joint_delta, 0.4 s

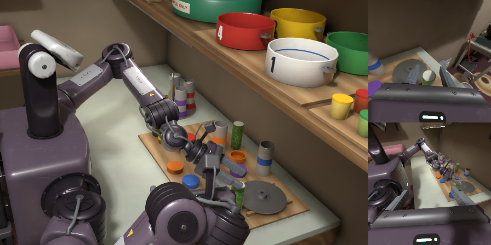R joints 88 119 -41 116 -76 87 -122, 254 -322 327, 21 91 -36, 98 -22 0, 110. L joints 111 25 -103 116 -34 -35 -48, 526 -118 132, 70 -58 -42, -64 -77 0, 52. Torso joints 529. Base. Camera -41 -868 827, 40 77 -50, 90 -43 5

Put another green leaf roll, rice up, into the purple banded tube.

L489500490500516490487500 B500500500
